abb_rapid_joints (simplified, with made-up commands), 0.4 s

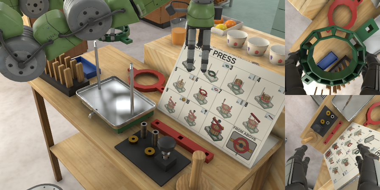R joints 15 21 82 13 112 157 46, 571 -329 344, 0 0 -100, 64 77 0, 126, tips 18 -74 147, 18 74 147, -18 74 147, -18 -74 147. L joints -1 10 64 36 55 -141 108, 586 194 219, 0 0 -100, -60 -80 0, 126, tips 19 81 141, 18 -81 141, -18 -80 141, -18 80 141. Torso joints 753. Base. Camera 31 -854 728, 46 67 -58, 83 -56 1
T_ROB_R: MoveAbsJ [15.3,20.7,82.4,13.3,112.1,157.4,46.4], v10, fine, tool0;
T_ROB_R: g_MoveTo 126.1;
T_ROB_R: Set_thumb [18.4,-73.8,146.7];
T_ROB_R: Set_index [18.4,73.7,146.7];
T_ROB_R: Set_middle [-18.4,73.7,146.7];
T_ROB_R: Set_ring [-18.4,-73.7,146.7];
T_ROB_L: MoveAbsJ [-0.5,10.4,63.7,36.0,54.9,-141.5,108.3], v10, fine, tool0;
T_ROB_L: g_MoveTo 126.1;
T_ROB_L: Set_thumb [18.8,80.8,141.0];
T_ROB_L: Set_index [18.4,-80.5,140.8];
T_ROB_L: Set_middle [-18.4,-79.7,141.2];
T_ROB_L: Set_ring [-18.4,80.1,141.1];
Set_torso [752.6];
Set_base [0.0,0.0,0.0];

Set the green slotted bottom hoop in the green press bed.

T_ROB_R: MoveAbsJ [15.3,20.6,82.8,13.1,112.0,157.6,46.2], v10, fine, tool0;
T_ROB_R: Set_index [18.4,73.6,146.7];
T_ROB_R: Set_middle [-18.4,73.6,146.7];
T_ROB_L: MoveAbsJ [-11.1,9.8,72.2,29.3,57.7,-144.7,121.0], v300, fine, tool0;
T_ROB_L: Set_thumb [17.3,46.9,148.9];
T_ROB_L: Set_index [20.4,-27.5,148.8];
T_ROB_L: Set_middle [-16.4,-29.7,149.2];
T_ROB_L: Set_ring [-16.9,27.1,149.0];
Set_torso [751.6];
Set_base [0.1,-0.1,0.0];
